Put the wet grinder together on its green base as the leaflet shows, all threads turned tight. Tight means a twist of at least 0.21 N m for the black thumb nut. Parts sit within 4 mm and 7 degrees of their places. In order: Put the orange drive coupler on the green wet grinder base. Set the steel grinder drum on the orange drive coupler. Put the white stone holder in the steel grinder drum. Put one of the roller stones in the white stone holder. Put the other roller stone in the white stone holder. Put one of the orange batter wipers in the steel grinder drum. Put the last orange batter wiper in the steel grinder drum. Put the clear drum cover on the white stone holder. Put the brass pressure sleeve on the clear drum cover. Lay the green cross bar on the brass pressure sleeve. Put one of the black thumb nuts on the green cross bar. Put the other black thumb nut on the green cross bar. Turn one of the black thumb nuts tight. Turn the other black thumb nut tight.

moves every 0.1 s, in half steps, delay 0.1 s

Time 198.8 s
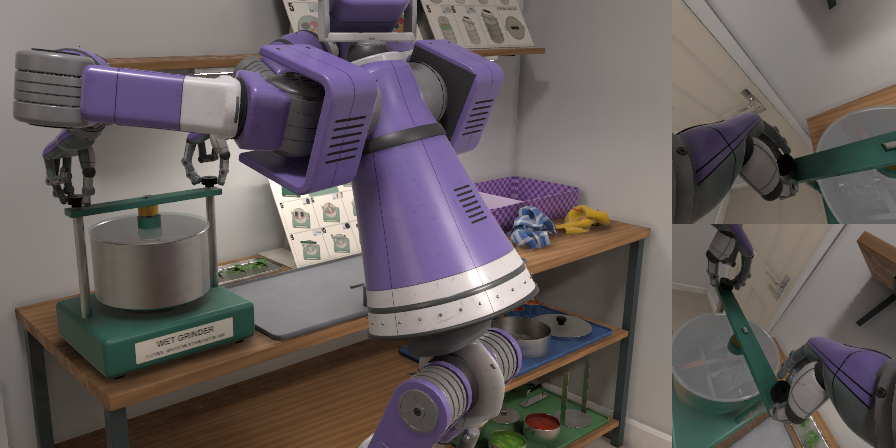C515 R437574621501600501400501501038t515520625i524572625m506573625r490540566e522509661 L384574579501600500595500468037t514479624i524427626m506427625r490460565e411518495

R498498502498416500500 L500500502498412500500
R498500500498416500500e502554514 L500502500498414500500
R498500500498412500500e487588514 L500502500498412500500e496490585
R500502502498408498500e472592505 L500502500498408498500
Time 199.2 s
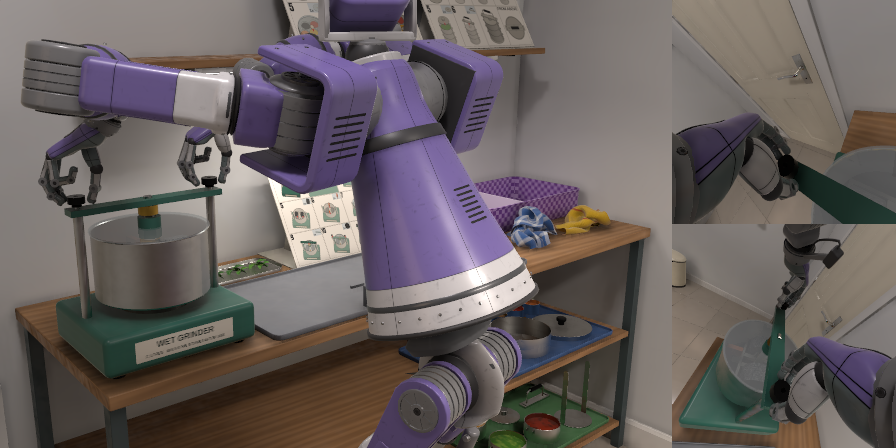C515 R436573621500600501413500451038t515520625i524572625m506573625r490540566e523518664 L384573579500600501598500521037t514479624i524427626m506427625r490460566e409516511

R500502502500402498500 L502500500498400498500e507482592
R498502500500392500500 L502504500498392498500e517462599
R498498498498418500500 L500498500498418500500e519462576
R500500498498460500500 L500498500498460500500
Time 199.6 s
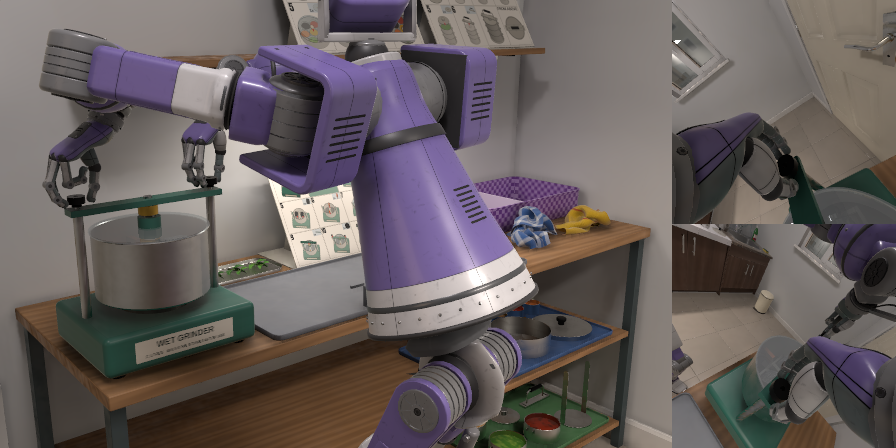C515 R436574621500600499470499405038t515520625i524572625m506573625r490540566e512528660 L384574579500600500557500582037t514479624i524427626m506427625r490460566e412510528

hold
hold
hold
hold
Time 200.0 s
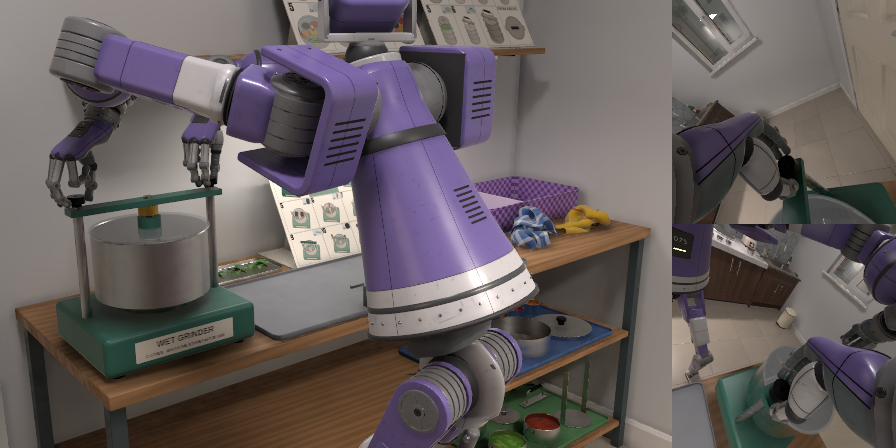C515 R436573621500600500474499403038t515520625i524572625m506573625r490540566e511528660 L384574579500600500553500585037t514479624i524427626m506427625r490460566e412510529

hold
R500502502 L500500502
hold
hold
